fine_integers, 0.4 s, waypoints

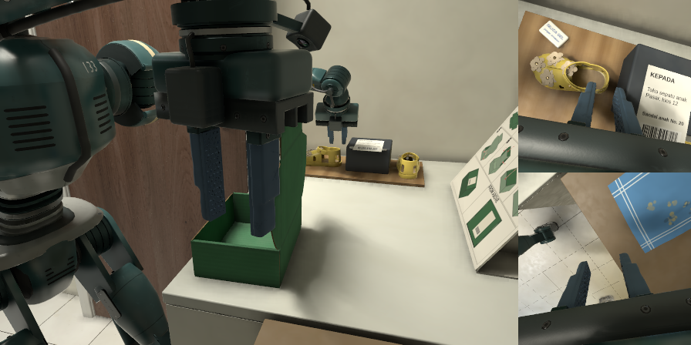R 561 -145 253, 0 1 -100, 100 -9 0, 40. L 356 666 98, -13 52 -84, 97 25 0, 24. Base. Camera 722 -371 382, -49 80 -33, 86 51 -3
56112,-14485,25266,-23134,-21160,-114,4005,35556,66642,9779,-16311,-20957,-4734,2409,0,0,0

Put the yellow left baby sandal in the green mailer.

56107,-14481,25269,-23135,-21163,-109,4005,34973,69183,5612,-16369,-20913,-4723,2409,-1,-4,0
